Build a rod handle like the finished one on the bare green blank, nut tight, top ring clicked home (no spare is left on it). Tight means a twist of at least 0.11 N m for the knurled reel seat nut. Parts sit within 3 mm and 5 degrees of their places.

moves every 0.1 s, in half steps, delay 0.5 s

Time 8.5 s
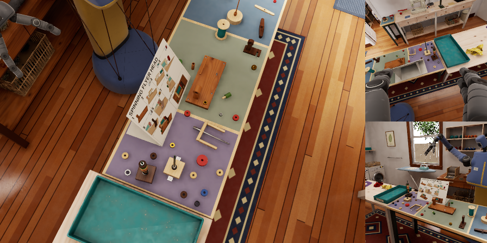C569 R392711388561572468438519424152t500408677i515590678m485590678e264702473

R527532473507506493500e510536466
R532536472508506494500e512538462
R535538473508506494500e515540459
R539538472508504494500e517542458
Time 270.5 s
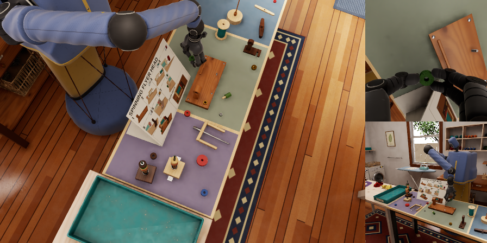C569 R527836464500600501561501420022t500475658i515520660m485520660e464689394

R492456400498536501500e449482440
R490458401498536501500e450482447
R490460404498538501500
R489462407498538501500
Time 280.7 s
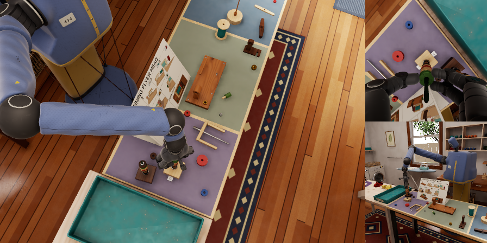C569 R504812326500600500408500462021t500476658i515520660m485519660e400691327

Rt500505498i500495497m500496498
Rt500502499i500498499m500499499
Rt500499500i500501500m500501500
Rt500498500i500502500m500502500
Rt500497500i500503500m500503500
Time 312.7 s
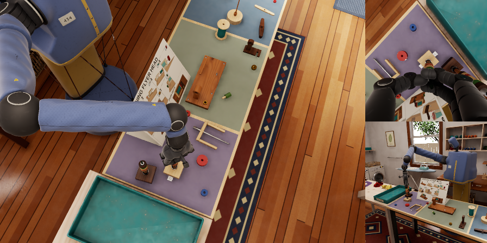C569 R506806327501600500408501461000t500492656i515498655m485499655e400690327

R488542497t500515494i500494499m500495499
R488530497t500511496i500497501m500497501
R488520497t500509497i500498501m500499501
R486508498t500508498i500500502m500500502
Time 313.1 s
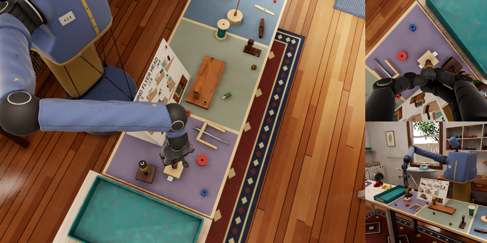C569 R506806327501600500408500461000t500492656i515498654m485498654e401691327

R488500497t500507499m500501502
R488494497t500506499i500501502m500502502
R489490498i500501501
R490488500t500506497m500502501
R492490499i500501500
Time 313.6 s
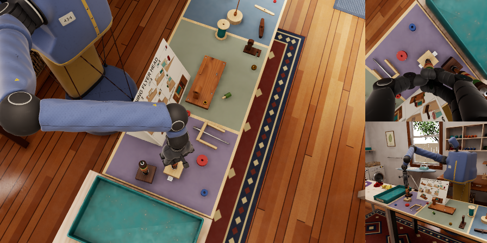C569 R506806327500600500408500461000t500492656i515498655m485498655e400690327

Rt500506496
R493494500
hold
hold
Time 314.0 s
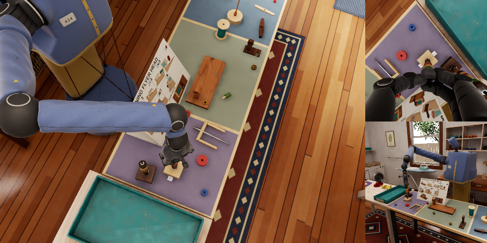C569 R506804327500600500408500461000t500490660i515499658m485500658e399689327

hold
Rt500505497i500502501m500502501
hold
hold
hold
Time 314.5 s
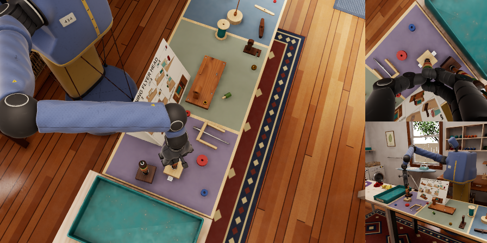C569 R505803326500600500408500461000t500489661i515501659m485502659e399689327

Rt500507495i500499499m500499499
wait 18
R500496503
hold
hold
Rt500506496
R500496503
hold
hold
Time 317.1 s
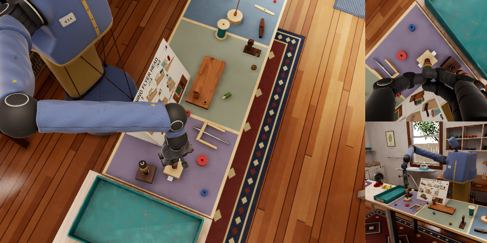C569 R506804327500600500408500461000t500490660i515502658m485502658e399689327

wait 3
Ri500500499
hold
Rt500505496
Rt500503497i500501501m500501501
Rt500492501i500513506m500513506
Rt500477506i500528509m500527509
Rt500471507i500535509m500534509
R501498504t500477505i500527505m500527505
hold
R500492503
R496476501m500502500
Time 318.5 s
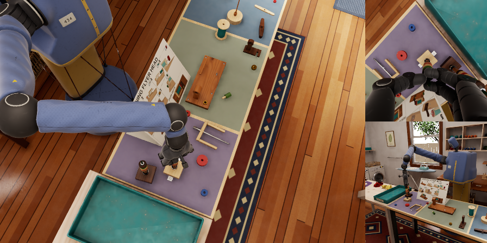C569 R505803327500600500408500461010t500482662i515514664m485514664e399689327

R492458503497500500500
R490440510
R485434523490500497500t500499500
R473446544479500491500t500499501
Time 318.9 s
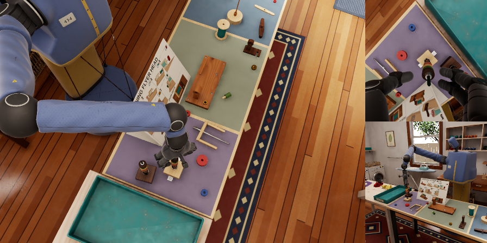C569 R506803327500600500408500461058t500459667i515540669m485540669e399689327

R464460563469500488500
R463468576466500487500e477452519
R473474582466500487500e499430543
R480480581467500489500e517426554
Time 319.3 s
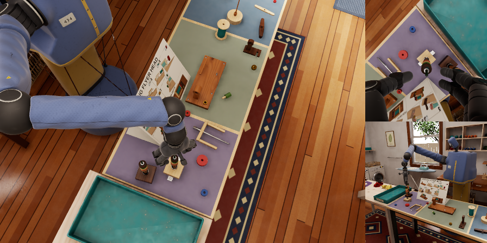C569 R503791329502600495408500461060t500458667i515541669m485540669e395682328

R482484574467500489500e527444552
R484488553469500488500e532462544
R486490535468500486500e541464550
R487488527466500487500e549450571
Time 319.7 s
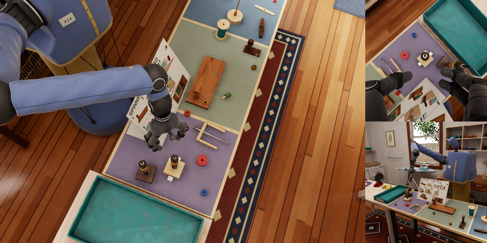C569 R496785344513594470408500461060t500458668i515541669m485540669e389670333

R489490525469500488500e553448580
R492488523473500490500e548458574
R495492516481500494500e539470558
R495496506e521486532
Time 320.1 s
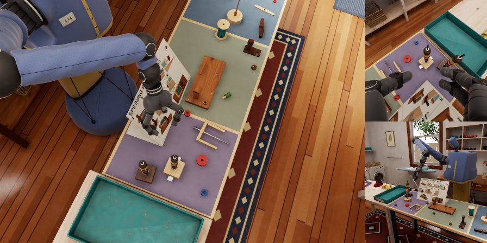C569 R493782354522583448408500461060t500458668i515541669m485540669e396658345

hold
R498498501
R500498503500500500500
hold
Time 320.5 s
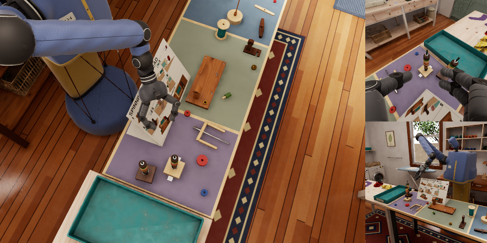C569 R491781357527571435408500461060t500458668i515541669m485540669e406648362

hold
hold
hold
hold
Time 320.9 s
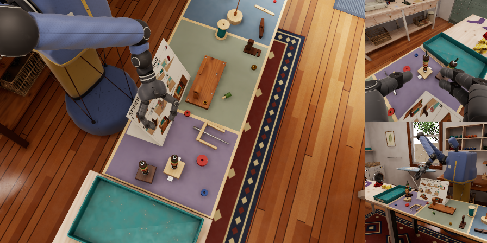C569 R491781357527571435408500461060t500458668i515541669m485540669e406647363

hold
hold
hold
hold
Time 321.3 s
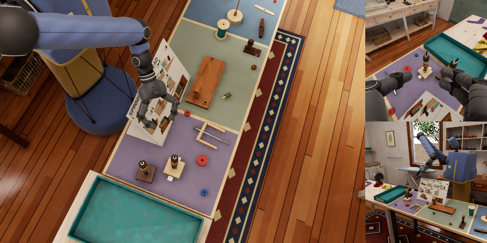C569 R491780357527571435408500461060t500458668i515541669m485540669e406647363

hold
hold
hold
hold
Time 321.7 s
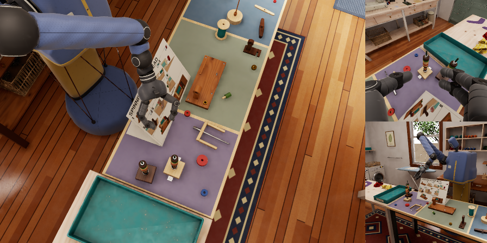C569 R491780357527571435408500461060t500458668i515541669m485540669e406647363

hold
hold
hold
hold
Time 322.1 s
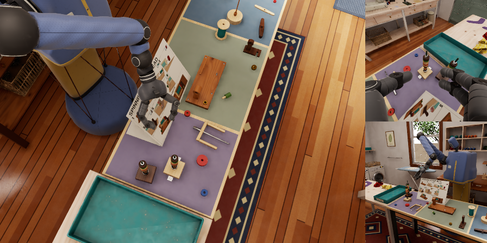C569 R491780357527571435408500461060t500458668i515541669m485540669e406647363

done
